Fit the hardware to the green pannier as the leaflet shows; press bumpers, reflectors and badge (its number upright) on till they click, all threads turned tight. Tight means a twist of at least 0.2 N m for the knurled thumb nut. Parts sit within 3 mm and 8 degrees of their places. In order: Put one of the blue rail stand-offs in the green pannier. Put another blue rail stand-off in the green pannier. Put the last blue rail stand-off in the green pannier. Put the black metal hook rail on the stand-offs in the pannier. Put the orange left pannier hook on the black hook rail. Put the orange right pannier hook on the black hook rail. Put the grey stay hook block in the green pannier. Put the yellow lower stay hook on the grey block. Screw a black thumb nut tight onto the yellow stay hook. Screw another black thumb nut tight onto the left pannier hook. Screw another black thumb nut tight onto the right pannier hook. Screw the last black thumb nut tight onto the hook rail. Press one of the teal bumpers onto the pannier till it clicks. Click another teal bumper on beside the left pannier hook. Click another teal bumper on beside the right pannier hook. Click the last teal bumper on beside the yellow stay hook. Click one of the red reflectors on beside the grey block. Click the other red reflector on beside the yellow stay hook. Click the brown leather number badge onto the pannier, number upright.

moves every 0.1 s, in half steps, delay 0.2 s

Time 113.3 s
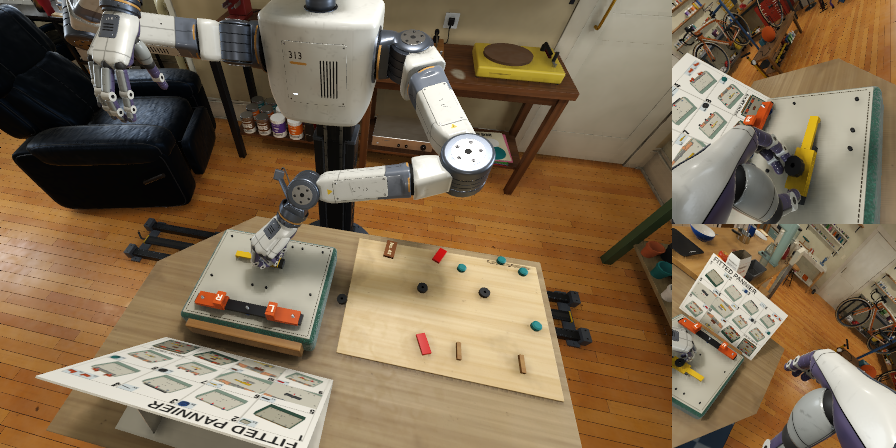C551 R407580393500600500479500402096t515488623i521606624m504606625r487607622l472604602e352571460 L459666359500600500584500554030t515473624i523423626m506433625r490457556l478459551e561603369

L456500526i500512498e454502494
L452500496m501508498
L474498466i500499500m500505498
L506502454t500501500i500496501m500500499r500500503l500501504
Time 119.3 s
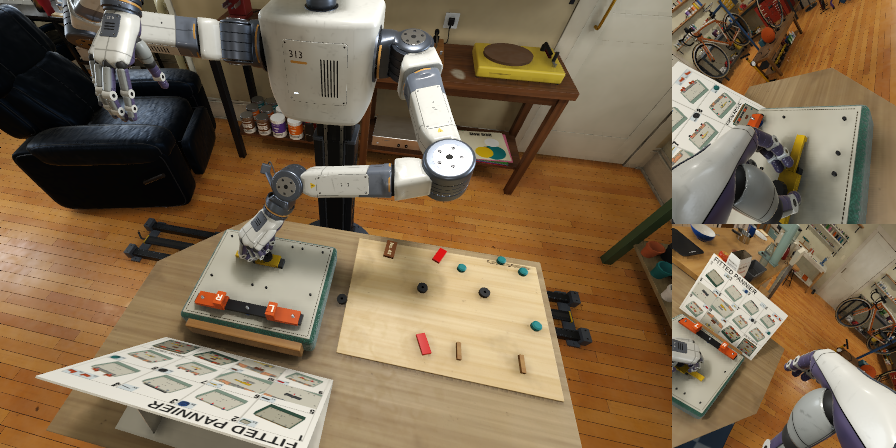C551 R407580394500600500479500402096t515488623i521606624m504606625r487607622l472604602e352571460 L450666361500600500584500554029t515476624i524432625m507432625r490460566l479461560e553605368

L535500453e531482500
L548500475t491495499e540490504
L550500505t490490499e549498509
L526502536e530502506
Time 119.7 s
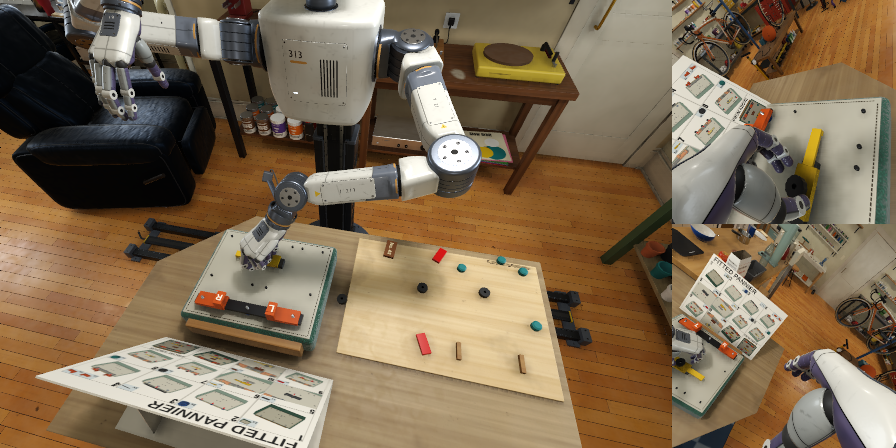C551 R407580394500600500479500402096t515488623i521606624m504606625r487607622l472604602e352571460 L456666355500600500584500555033t517479625i524431625m507431625r490460566l479461560e558602368

L495500544t500499500e496508501
L474500551t502501500
L466500551i500508499
L456502526i499508499m500504499
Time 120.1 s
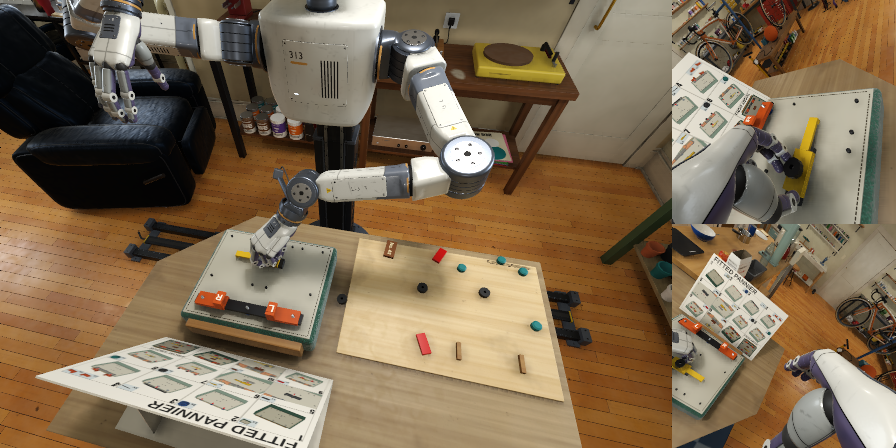C551 R407580393500600500479500402096t515488623i521606624m504606625r487607622l472604602e352571460 L457666360500600500583501555033t514475624i524425626m506427626r490460566l479461560e560604369

L453502490i500502500m500507498
L475500462
L503500455i500499500m500501500
L526500455i500499500m500499500
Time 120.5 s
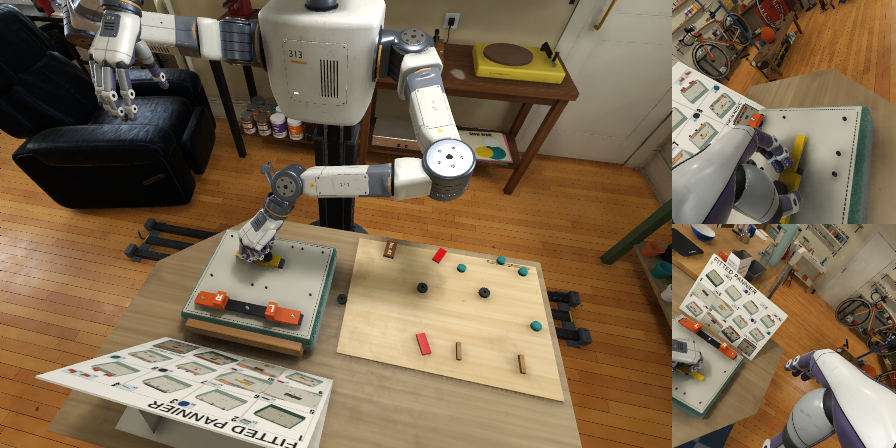C551 R407580394500600500479500402096t515488623i521606624m504606625r487607622l472604602e352571460 L449666361500600500584500554029t515475624i524432625m506431625r490460566l479461560e552605368

L537500454t495498500e533484500
L548502475t491496500m500499500
L550502505t490491499
L526502536t496496499
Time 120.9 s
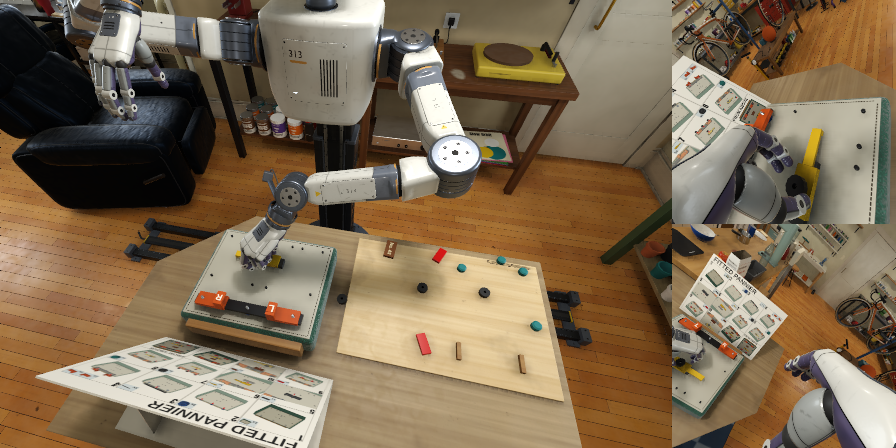C551 R407580394500600500479500402096t515488623i521606624m504606625r487607622l472604602e352571460 L456666355500600500584500555033t517479625i524431625m506431625r490460566l479461560e558603368

L495498544t499499500
L474500553t501501500
L466500551i500508499
L457502524i500508499
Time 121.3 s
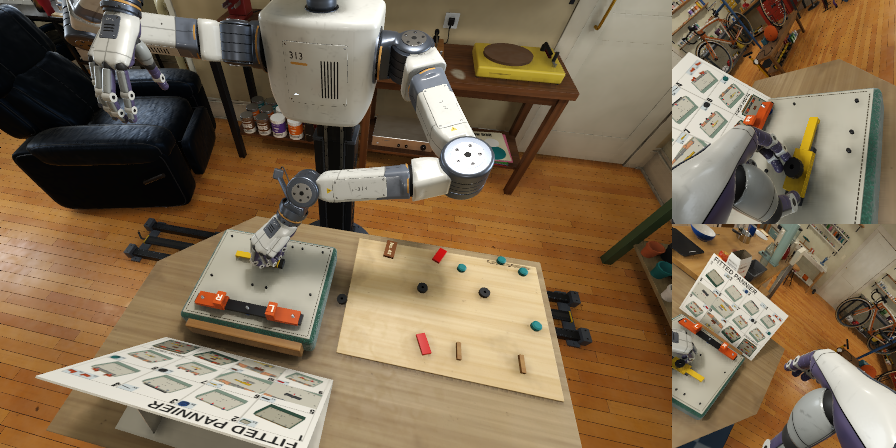C551 R407580393500600500479500402096t515488623i521606624m504606625r487607622l472604602e352571460 L457666361500600500583501555034t514475624i524425626m506427626r490460566l479461560e560604369

L453502490i500502500m501508499
L474500464m500503500
L503500455i500499500e505484497
L525500453i500499500m500499500
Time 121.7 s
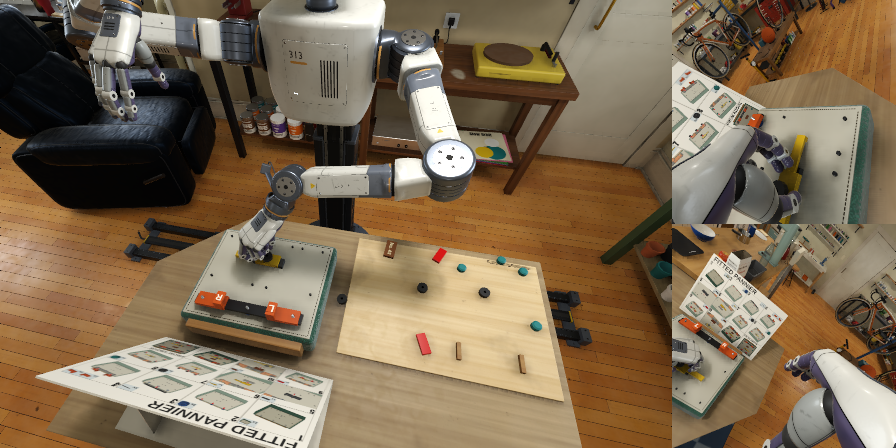C551 R407580394500600500479500402096t515488623i521606624m504606625r487607622l472604602e352571460 L450666362500600500584500555029t515476624i524432625m507431625r490460566l479461560e554605368

L531500452t495498500
L525500461t491495500
L511500474t490490499
Lt494492498
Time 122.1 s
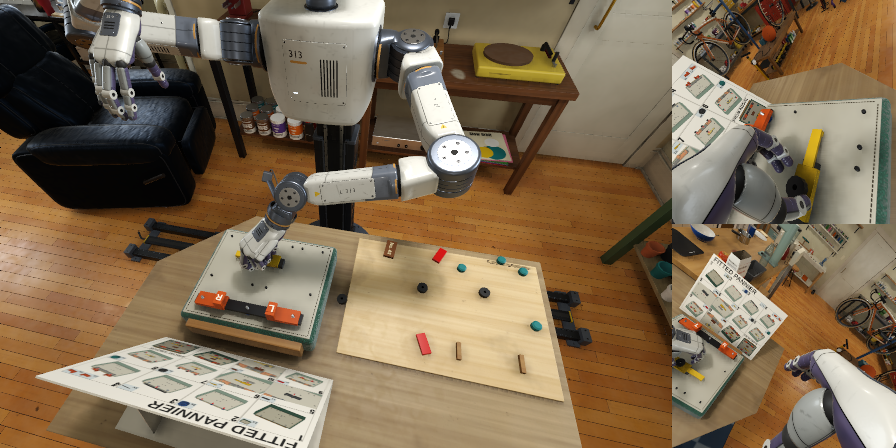C551 R407580394500600500479500402096t515488623i521606624m504606625r487607622l472604602e352571460 L454666354500600500584500555035t517481625i524431625m506431625r490460566l479461560e557603368

Lt499498499
Lt501501500
hold
hold
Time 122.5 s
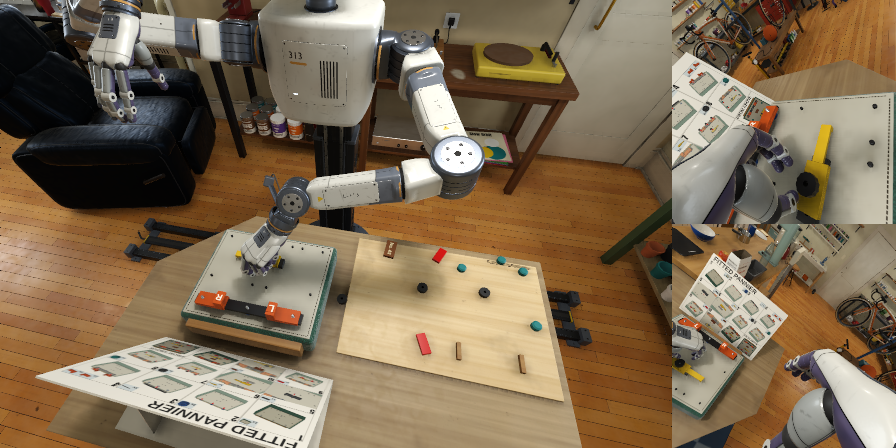C551 R407580394500600500479500402096t515488623i521606624m504606625r487607622l472604602e352571460 L454666353500600500584500555029t514474624i524431625m507431625r490460566l479461560e557603368

L502502501t501501500
hold
hold
hold
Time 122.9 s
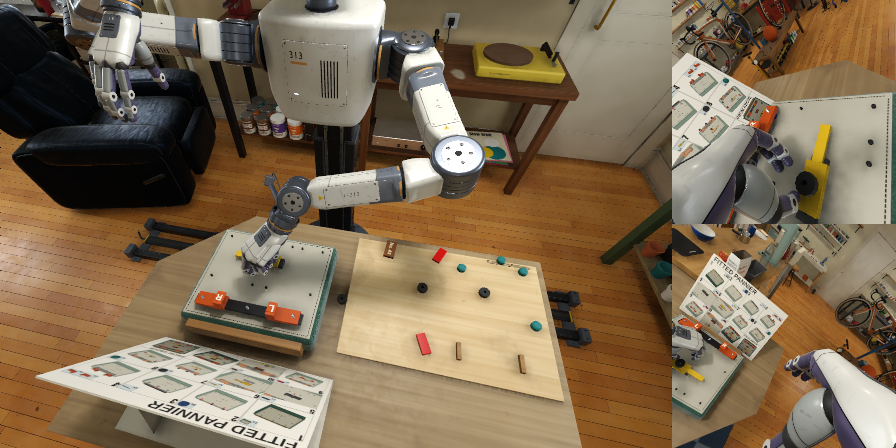C551 R407580393500600500479500402096t515488623i521606624m504606625r487607622l472604602e352571460 L454666353500600500584500555030t515476624i524431625m507431625r490460566l479461560e557603368

L500500500
hold
L513502507
L536502522
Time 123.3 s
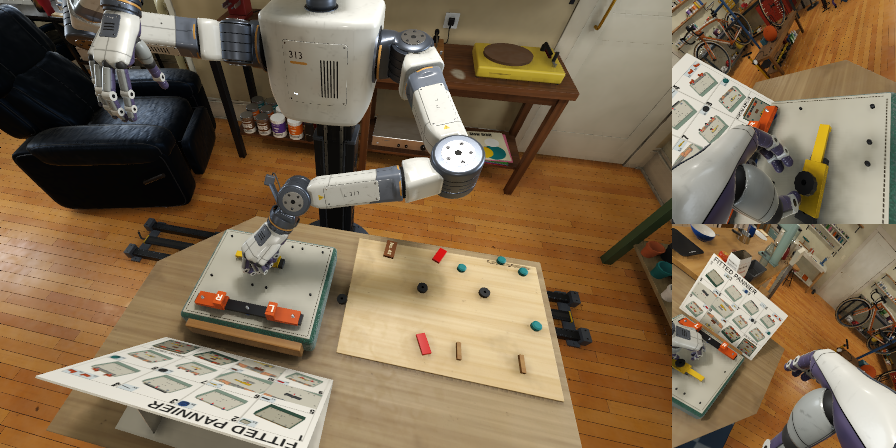C551 R407580393500600500479500402096t515488623i521606624m504606625r487607622l472604602e352571460 L454666353500600500584500555030t515476624i524431625m507431625r490460566l479461560e557603368

L537502534498500499500
L512500540
L484500545
L469502554i500508499
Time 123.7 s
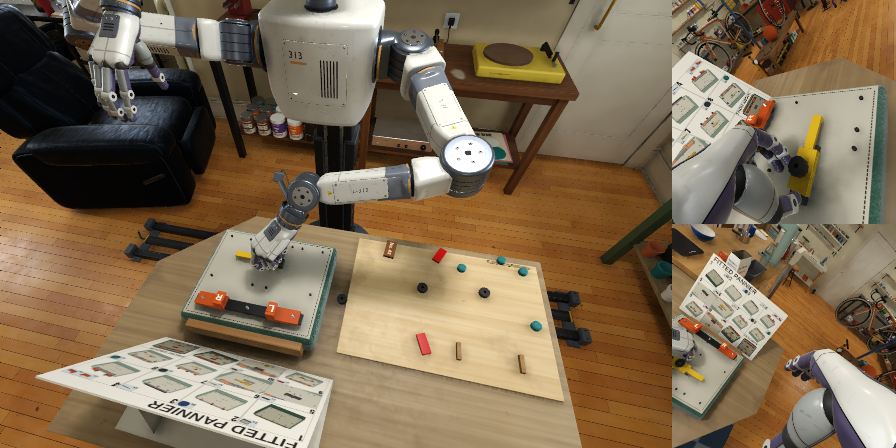C551 R407580393500600500479500402096t515488623i521606624m504606625r487607622l472604602e352571460 L460666357500600499584501555033t515476624i524426626m507431625r490460566l479461560e562603369

L461502537i500510498
L452502510i500508499m500506499
L463500476i500501500m500507499e458492493
L491500456i500498500m500502499
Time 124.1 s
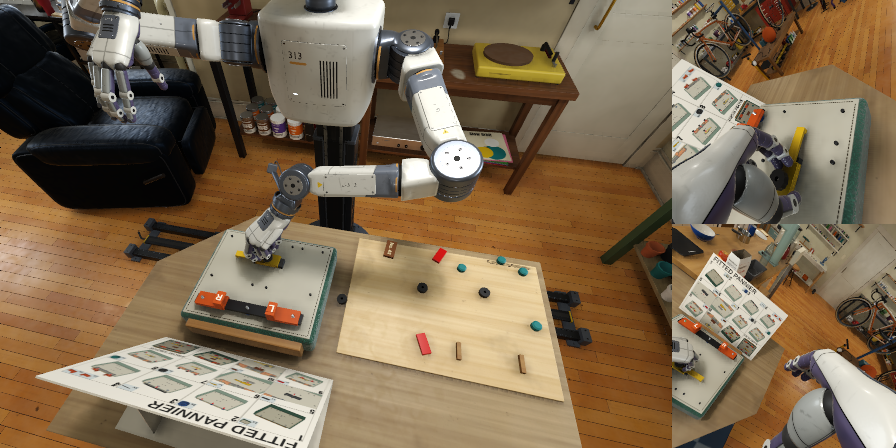C551 R407580394500600500479500402096t515488623i521606624m504606625r487607622l472604602e352571460 L452667364500600499584500555030t515476624i524433625m506430625r490460566l479461560e555606368

L517500451i500497500
L529500452m500499500
L541500463t492496500
L552502491t491491499
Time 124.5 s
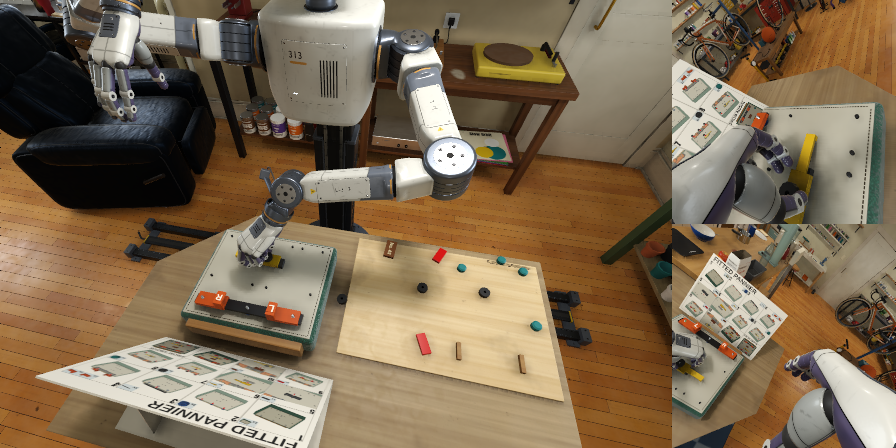C551 R407580394500600500479500402096t515488623i521606624m504606625r487607622l472604602e352571460 L452666357500600500584500554037t523483625i524431625m506432625r490460566l479461560e555604368

L539502525t495493499
L510502542t499499499
L481498549t501501500
L469500556i501506499
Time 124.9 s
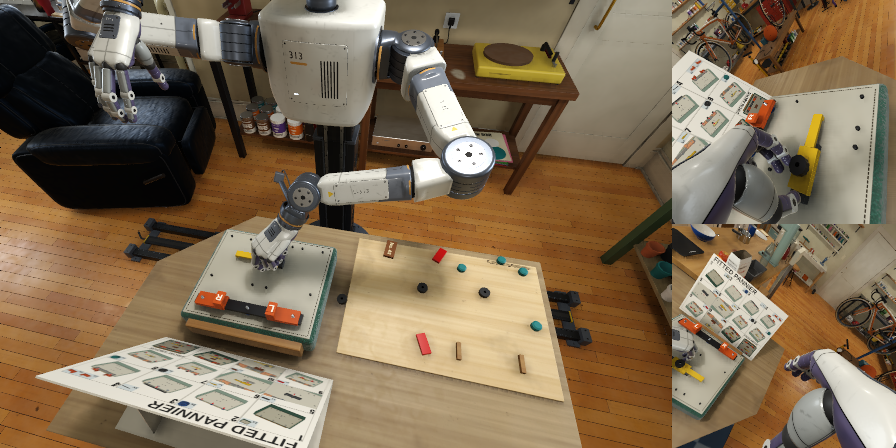C551 R407580393500600500479500402096t515488623i521606624m504606625r487607622l472604602e352571460 L460666357500600499583501555031t513475624i523426626m506431625r490460566l479461560e562604369

L461500537i500510499e460502494
L452502508i500506500
L461500475i500501500m500507498
L490500458i500499500m500502500
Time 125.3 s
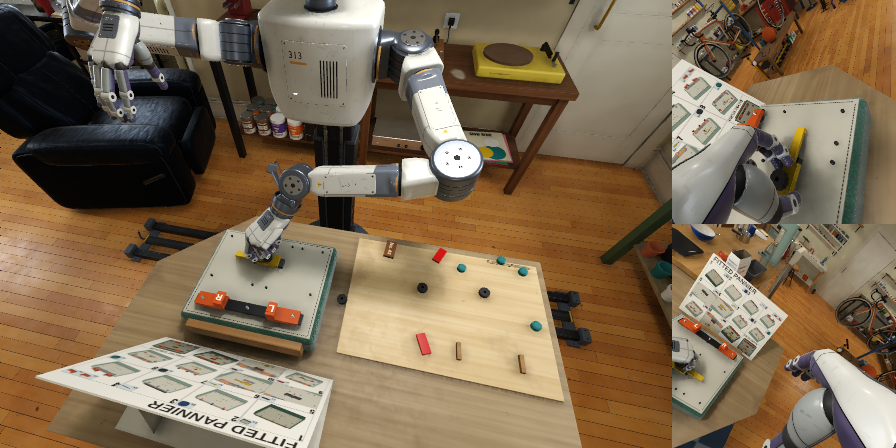C551 R407580394500600500479500402096t515488623i521606624m504606625r487607622l472604602e352571460 L452667364500600499584500555030t515476624i524432625m506430625r490460566l479461560e555605368

L516500455i500498500m500500501
L531500452
L543502464t492496500m500499500
L553502489
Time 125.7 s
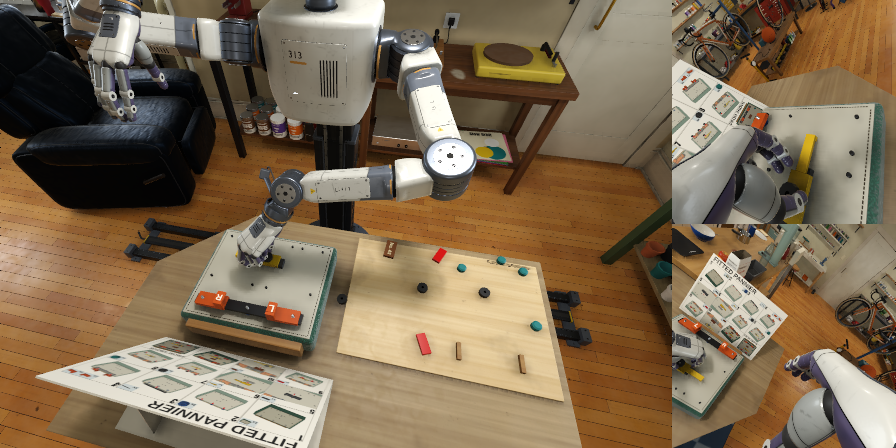C551 R407580394500600500479500402096t515488623i521606624m504606625r487607622l472604602e352571460 L452666357500600500584500554036t524482625i524431625m506431626r490460566l479461560e555604368

L540502523t494493499
L510502542t499498500e510502503
L481498549t501500500e482504497
L469500556i500506499e468506496
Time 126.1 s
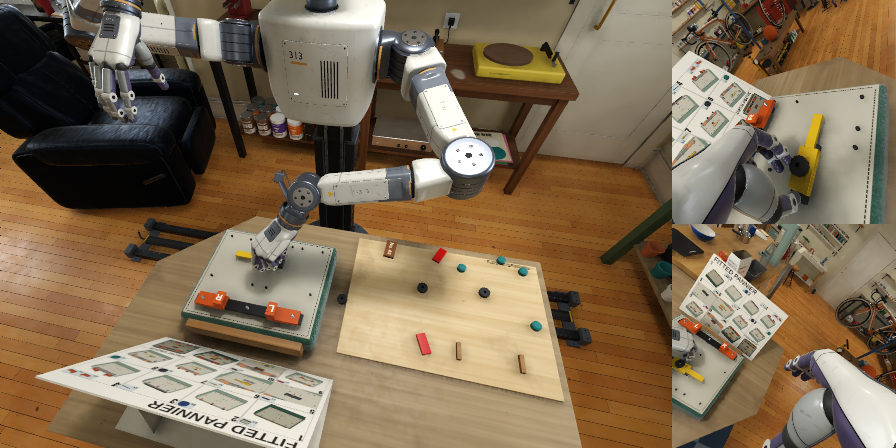C551 R407580393500600500479500402096t515488623i521606624m504606625r487607622l472604602e352571460 L460667357500600499583501555031t513475624i523426626m506431625r490460566l479461560e562604369

L460502541t501501500i501510499
L449502512i500508499m501505499
L460500479i500502500m501507498
L490498458i500499500m500502499
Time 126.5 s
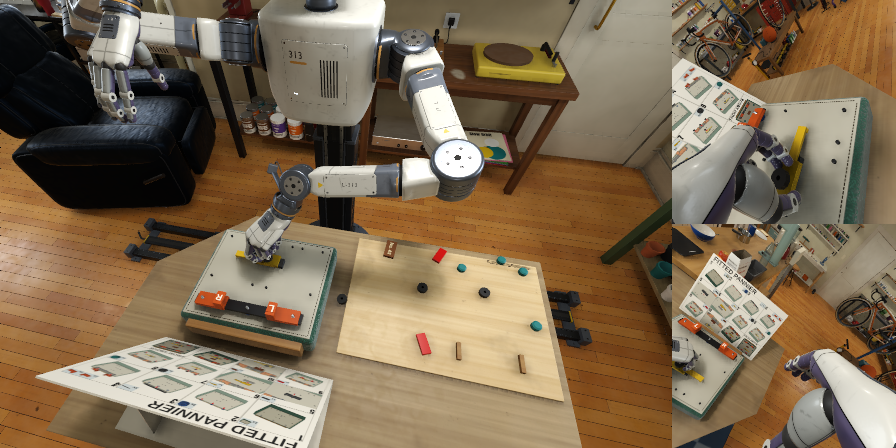C551 R407580393500600500479500402096t515488623i521606624m504606625r487607622l472604602e352571460 L452667364500600500584500555029t515475625i524433625m506429626r490460566l479461560e555605368

L516500453i500498500
L530500450m500499500
L531500469t491497499
L527502501t488497499
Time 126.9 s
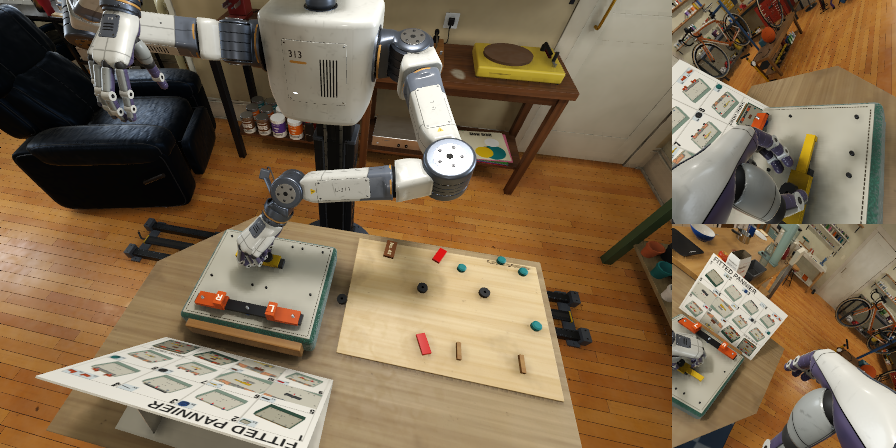C551 R407580394500600500479500402096t515488623i521606624m504606625r487607622l472604602e352571460 L451666358500600500584500554032t525478625i524432625m506431625r490460566l479461560e554605368

L518502517t484496499
L506502518t488494498
L499500510t496499500
Lt501500501
